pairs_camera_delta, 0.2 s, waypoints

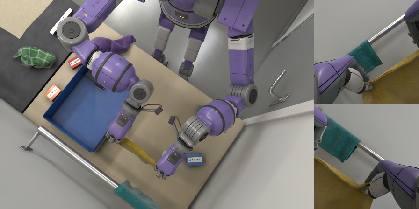R -142 126 995, -25 47 84, -53 66 -53, 0, tips 17 44 123, 18 56 126, 4 50 124, -12 48 122. L 7 233 980, -25 47 84, 54 -66 53, 0, tips 18 -40 125, 22 -53 126, 4 -48 124, -12 -47 122. Base. Camera 1302, 0 -15 -99

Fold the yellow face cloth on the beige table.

R: position x=-1 y=+0 z=+1 rotation rx=+0.1 ry=+0.1 rz=+0.0 thumb thumb_x=+2 thumb_y=+26 thumb_z=-13 index index_x=+1 index_y=-20 index_z=-9 middle middle_x=+1 middle_y=-5 middle_z=-3 ring ring_x=+0 ring_y=+0 ring_z=+0 | L: position x=+1 y=+1 z=+0 rotation rx=-0.1 ry=+0.0 rz=-0.1 grip=+1 thumb thumb_x=+1 thumb_y=-33 thumb_z=-17 index index_x=-3 index_y=+22 index_z=-10 middle middle_x=+0 middle_y=+7 middle_z=-4 ring ring_x=+0 ring_y=+0 ring_z=+0 | base forward=+0 left=+0 turn_left=+0.0
